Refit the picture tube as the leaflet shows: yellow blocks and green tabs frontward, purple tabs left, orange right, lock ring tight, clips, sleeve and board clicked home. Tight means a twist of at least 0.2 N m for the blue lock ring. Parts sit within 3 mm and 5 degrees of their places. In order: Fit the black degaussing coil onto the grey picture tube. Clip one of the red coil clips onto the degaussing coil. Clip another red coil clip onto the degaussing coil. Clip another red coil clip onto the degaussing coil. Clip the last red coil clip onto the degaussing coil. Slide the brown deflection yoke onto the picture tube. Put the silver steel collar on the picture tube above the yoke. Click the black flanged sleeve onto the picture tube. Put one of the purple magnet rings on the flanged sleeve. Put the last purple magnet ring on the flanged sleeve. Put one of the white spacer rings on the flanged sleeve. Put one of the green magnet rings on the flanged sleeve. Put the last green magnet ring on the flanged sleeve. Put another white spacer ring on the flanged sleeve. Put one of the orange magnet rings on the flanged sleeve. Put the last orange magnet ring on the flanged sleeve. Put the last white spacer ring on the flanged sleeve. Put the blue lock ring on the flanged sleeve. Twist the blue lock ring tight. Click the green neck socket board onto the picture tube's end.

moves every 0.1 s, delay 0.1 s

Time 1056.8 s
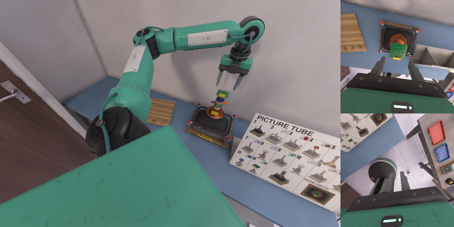C547 R624579216500600500566500425018e619532123 L565576360499600501589501454065e476538380 E559547

L477490460
L478492462
L483493469
L488496480
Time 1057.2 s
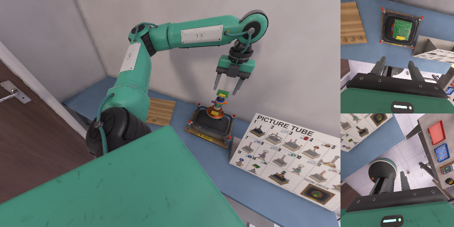C547 R624579216500600500566500425018e620532123 L557572345500600501588501453065e473534379 E559547

L493498489
hold
L498499498
hold
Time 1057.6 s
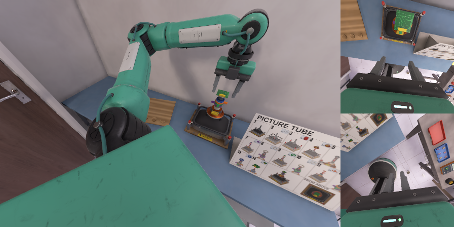C547 R624579216500600500566500425018e620532123 L555571341499600501589501454065e473534379 E559547

hold
hold
hold
hold
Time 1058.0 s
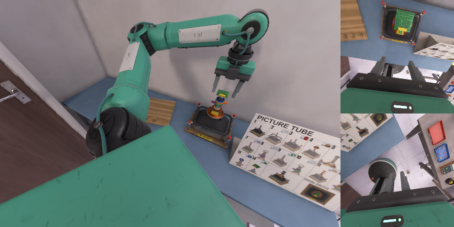C547 R624579216500600500566500425018e620532123 L555571340499600500589501454065e473534379 E559547

hold
hold
hold
hold
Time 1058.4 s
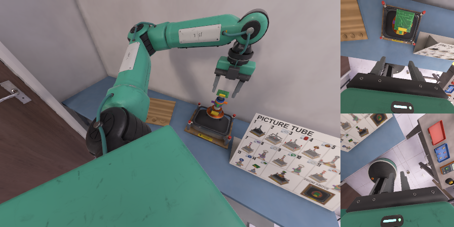C547 R624579216500600500566500425018e620532123 L555571340499600500589501454065e473534379 E559547

done
